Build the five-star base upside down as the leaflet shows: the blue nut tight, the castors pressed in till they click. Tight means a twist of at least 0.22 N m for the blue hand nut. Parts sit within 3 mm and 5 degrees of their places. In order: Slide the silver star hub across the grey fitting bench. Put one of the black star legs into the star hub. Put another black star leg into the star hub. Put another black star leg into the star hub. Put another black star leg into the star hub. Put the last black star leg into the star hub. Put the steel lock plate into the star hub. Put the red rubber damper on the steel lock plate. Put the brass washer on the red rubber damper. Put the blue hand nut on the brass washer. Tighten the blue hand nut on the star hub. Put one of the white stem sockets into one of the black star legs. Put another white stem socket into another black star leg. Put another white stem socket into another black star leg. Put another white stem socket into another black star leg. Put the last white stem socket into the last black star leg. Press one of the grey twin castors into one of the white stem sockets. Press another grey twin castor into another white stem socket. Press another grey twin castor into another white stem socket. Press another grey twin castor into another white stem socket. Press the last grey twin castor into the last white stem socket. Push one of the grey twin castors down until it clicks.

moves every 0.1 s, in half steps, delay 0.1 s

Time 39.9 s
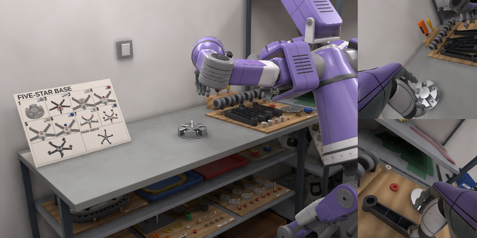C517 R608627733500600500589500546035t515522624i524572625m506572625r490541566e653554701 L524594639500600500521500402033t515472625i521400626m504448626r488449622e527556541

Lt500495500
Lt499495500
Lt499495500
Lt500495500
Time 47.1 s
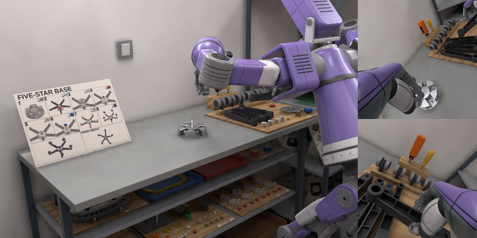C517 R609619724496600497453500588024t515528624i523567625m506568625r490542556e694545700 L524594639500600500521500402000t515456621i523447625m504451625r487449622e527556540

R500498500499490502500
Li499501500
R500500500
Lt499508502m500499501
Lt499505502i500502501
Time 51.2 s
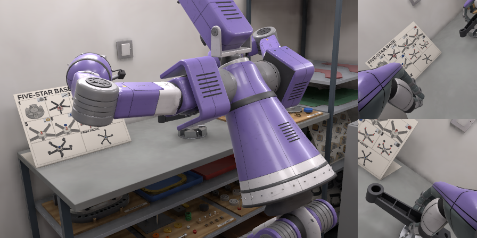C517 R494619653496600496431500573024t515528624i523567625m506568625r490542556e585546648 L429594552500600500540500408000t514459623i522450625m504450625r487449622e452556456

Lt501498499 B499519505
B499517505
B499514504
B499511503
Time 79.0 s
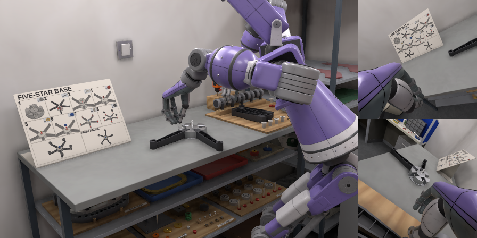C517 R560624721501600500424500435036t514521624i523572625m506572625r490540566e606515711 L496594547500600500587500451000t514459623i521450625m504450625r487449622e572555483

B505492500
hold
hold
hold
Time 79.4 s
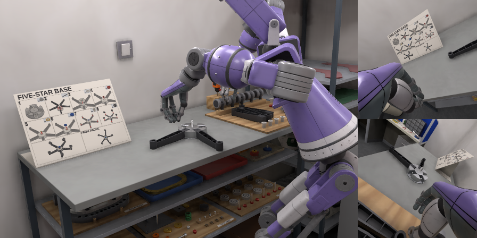C517 R559624724501600500424500435036t514521624i523572625m506572625r490540566e605515716 L495594550500600500587500451000t514459623i521450625m504450625r487449622e570555488

hold
hold
R501512503
R503526503e492516514
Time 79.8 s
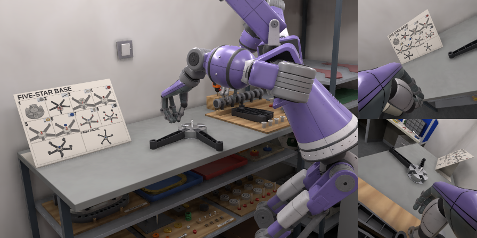C517 R559624724501600500424500435036t514521624i523572625m506572625r490540566e605515716 L495594550500600500587500451000t514459623i521450625m504450625r487449622e570555487

R503538503e483522519
R502544505e488528523
R501540503e495528522
R502534501e491522516 Li500502500
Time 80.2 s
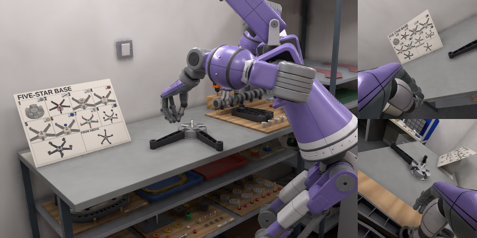C517 R559632725501600500424500435036t514521624i523572625m506572625r490540566e603520719 L495594550500600500587500451000t514459623i521450625m504450625r487449622e570555487

R500524500e487514510
R498516499e487508505
Re492504503
R496502498
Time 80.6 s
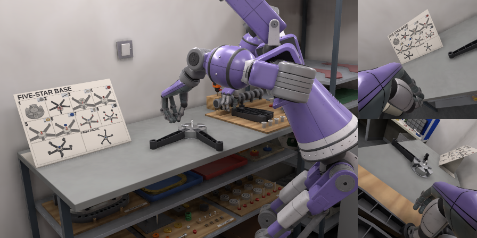C517 R559637725501600500424500435036t514521624i523572625m506572625r490540566e600523722 L495594550500600500587500451000t514459623i522449626m504450625r487449622e570555487

R490500498
R484500497
R477500497 Li499503499
R474500495t500501500
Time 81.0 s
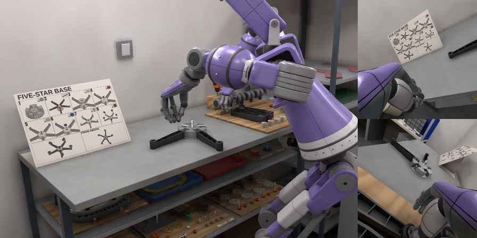C517 R557637724501600500424500435036t515521624i523572625m506572625r490540566e599524722 L495594550500600500587500451000t514459623i522449626m504450625r487449622e570555487

R472500495
R472500495
R474500495
R477500497
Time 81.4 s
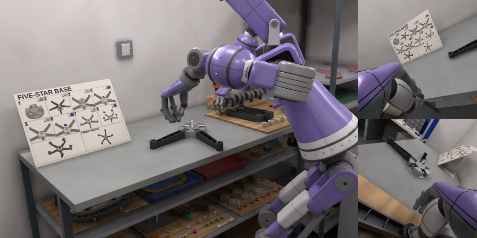C517 R551637723501600500424500435035t515522624i523572625m506572625r490540566e596524722 L495594550500600500587500451000t514459623i521450626m504450625r487449622e570555487

R484500497
R488500497
Li500502499
hold
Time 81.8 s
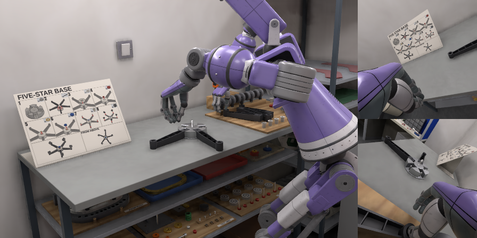C517 R548637722501600500424500435035t515522624i523572625m506572625r490540566e594525722 L495594550500600500587500451000t514459623i521450626m504450625r487449622e570555487

R500494500
R500486500
R500476500
R500466500
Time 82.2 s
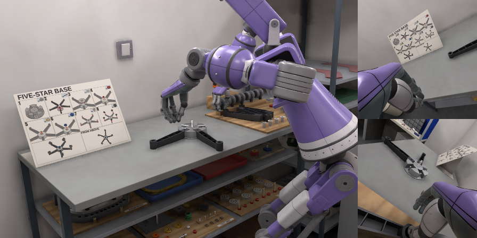C517 R548635722501600500424500435035t515522624i523572625m506572625r490540566e594524722 L495594550500600500587500451000t514459623i521449625m504450625r487449622e570555487

R500458500
R500458500
R500466500
R500474500
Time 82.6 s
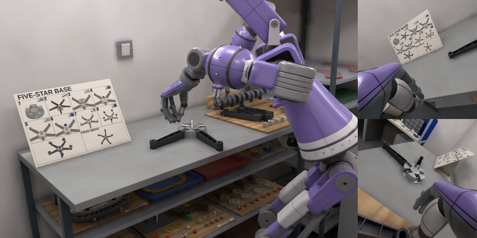C517 R548627723500600500424500435035t515522624i523572625m506572625r490540566e594518717 L495594550500600500587500451000t514459623i521449625m504450625r487449622e570555487

hold
hold
hold
R500488500
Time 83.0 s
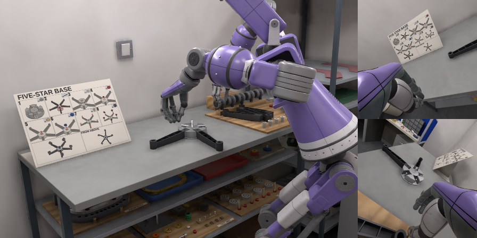C517 R548624722501600500424500435035t515522624i523572625m506572625r490540566e595515715 L495594550500600500587500451000t514459623i521449625m504450625r487449622e570555487

R504478500
R518480493500494500500
R538488483499488502500
R558496477499484502500e525486487
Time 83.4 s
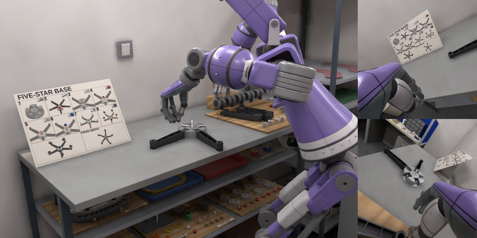C517 R550621722500600500426500433035t515522624i523572625m506572625r490540566e596513713 L495594550500600500587500451000t514459623i521449625m504450625r487449622e570555487

R571500471500482500500
R571504471500482500500
R566508474500482500500
R550520480500486500500
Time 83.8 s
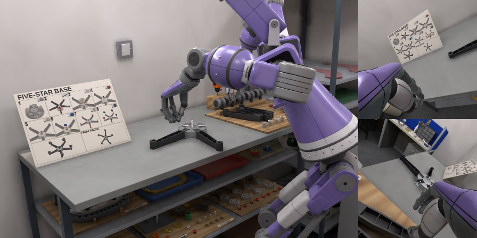C517 R564621716499600500435499424035t515522624i523572625m506572625r490540566e602510711 L495594550500600500587500451000t514459623i521449625m504450625r487449622e570555487

R531530487499492497500
R516532494499496497500
R505524498 Li500503499
R503512499
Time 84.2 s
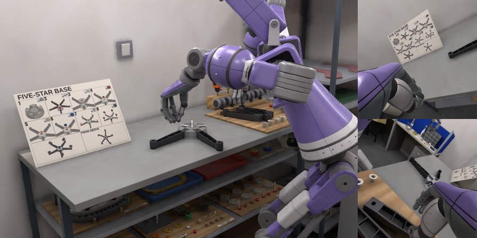C517 R570627714500600500439499421035t515522624i523572625m506572625r490540566e605513713 L495594550500600500587500451000t514459623i521449625m504450625r487449622e570555487

R500504500
hold
hold
R500512500
R498524499
